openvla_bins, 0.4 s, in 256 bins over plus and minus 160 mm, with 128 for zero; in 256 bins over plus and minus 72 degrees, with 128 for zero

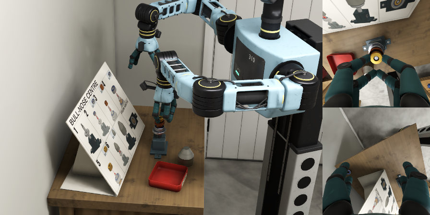R -54 -153 2017, -1 86 52, 86 27 -43, 112, tips 19 -66 131, 19 66 131, -19 66 131, -19 -66 131. L 12 38 1823, -2 86 51, 36 -47 81, 19, tips 18 17 130, 19 -17 131, -19 -5 126, -19 6 127. Base. Camera 1108, 2 -86 -52

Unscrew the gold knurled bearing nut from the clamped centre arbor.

128 128 128 128 128 128 255 128 128 128 128 128 128 128 128 128 128 128 128 124 121 138 129 51 82 9 128 128 128 128 128 128 128 128 128 128 128 128 128 128 128
